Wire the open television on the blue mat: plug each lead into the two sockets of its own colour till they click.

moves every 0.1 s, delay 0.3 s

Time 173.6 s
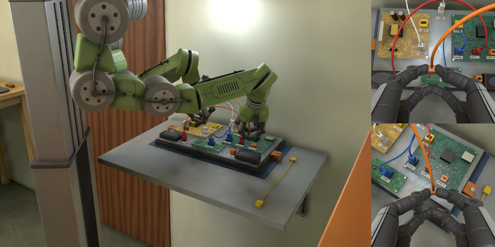C522 R556623529503589546600500494004t518491645i518511645m482503645r482495645e482571473 L518618553523590536584500446004t519508645i518487646m482496645r482504644e442591567

R499512505499519500500 L508504511
R499511504499514500500 L505504507
R498508502500509500500 L503502504
R498504500
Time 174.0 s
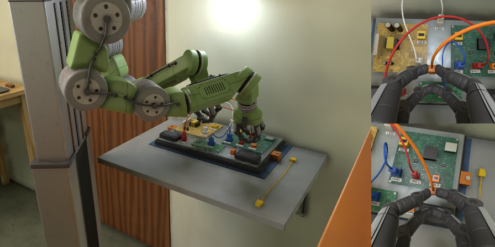C522 R557628532518590541591500459004t518491645i518511645m482503645r482495645e476574473 L524620561523590536584500445004t519508645i518487646m482496645r482504644e444594564

R498501500500501499500
Li499554448
hold
hold
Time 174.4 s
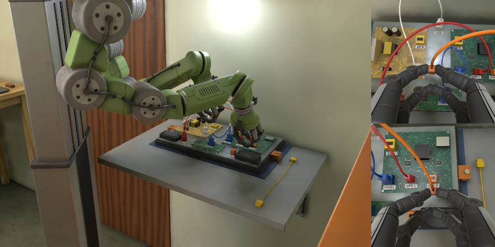C522 R557632533524590537584500445004t518491645i518511645m482503645r482495645e474575474 L526621564523590536584500445004t519508645i518487646m482496645r482504644e444595563

R504501507500501500500
R508503514501502500500
R508504515 L499500500
R506505511501501500500
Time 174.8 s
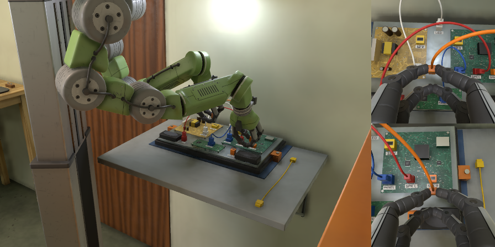C522 R557632533525590537584499445004t518491645i518511645m482503645r482495645e473575473 L526621563524590536584500445004t519508645i518487646m482496645r482504644e444595563

R504505508
R501506504
R499506501
R499506499
